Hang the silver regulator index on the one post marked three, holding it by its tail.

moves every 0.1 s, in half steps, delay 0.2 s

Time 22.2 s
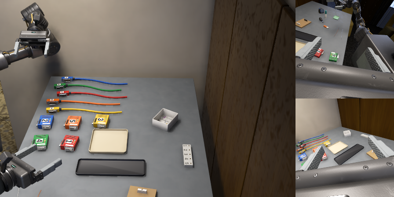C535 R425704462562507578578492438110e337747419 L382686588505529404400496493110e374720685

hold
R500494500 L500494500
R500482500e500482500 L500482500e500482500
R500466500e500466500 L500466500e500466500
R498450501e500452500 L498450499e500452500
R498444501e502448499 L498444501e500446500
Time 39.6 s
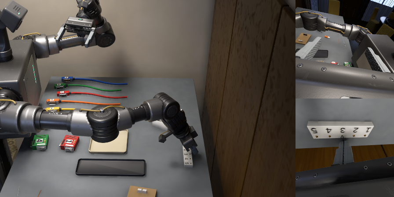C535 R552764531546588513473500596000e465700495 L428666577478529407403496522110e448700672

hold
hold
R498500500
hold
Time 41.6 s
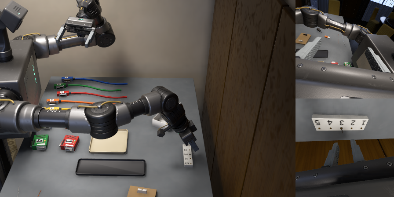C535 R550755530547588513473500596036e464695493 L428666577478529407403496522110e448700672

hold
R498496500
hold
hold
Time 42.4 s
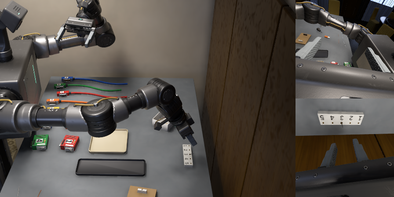C535 R547748529547588513473500596040e463690489 L428666577478529407403496522110e448700672

hold
hold
hold
hold
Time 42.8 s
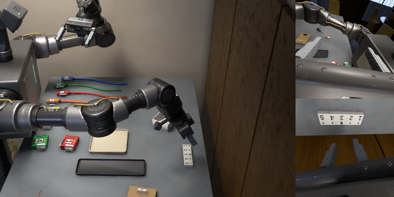C535 R547748529547588513473500596040e463690489 L428666577478529407403496522110e448700672

hold
hold
hold
hold
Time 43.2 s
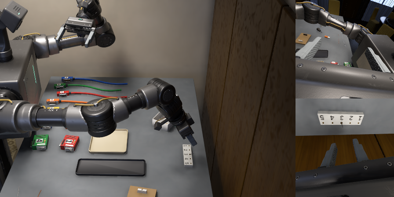C535 R547748529547588513473500596040e463690489 L428666577478529407403496522110e448700672

hold
hold
hold
hold
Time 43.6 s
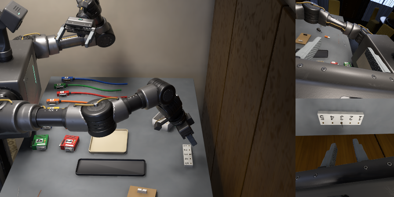C535 R547748529547588513473500596040e463690489 L428666577478529407403496522110e448700672

done
